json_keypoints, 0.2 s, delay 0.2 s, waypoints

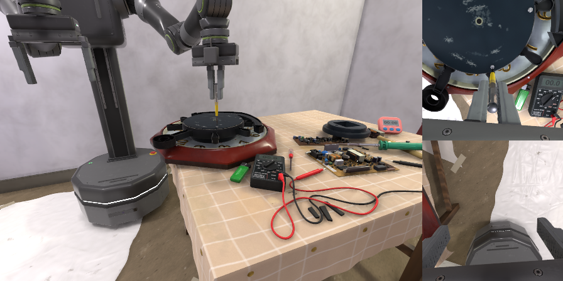R 599 26 782, 0 0 -100, 0 -100 0, 110. L 658 384 723, 0 0 -100, 59 81 0, 10. Camera 1150 207 795, -89 28 -36, 32 95 -3
{"right": {"points": [599.0, 26.0, 902.3, 598.8, 90.7, 782.2, 598.7, -39.3, 782.4]}, "left": {"points": [657.9, 384.1, 843.0, 667.2, 396.3, 723.1, 649.2, 371.7, 723.0]}}

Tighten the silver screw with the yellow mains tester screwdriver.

{"right": {"points": [598.9, 25.8, 902.0, 598.8, 90.7, 781.9, 598.8, -39.3, 782.0]}, "left": {"points": [658.4, 384.2, 841.6, 656.4, 394.6, 721.6, 660.5, 373.7, 721.6]}}
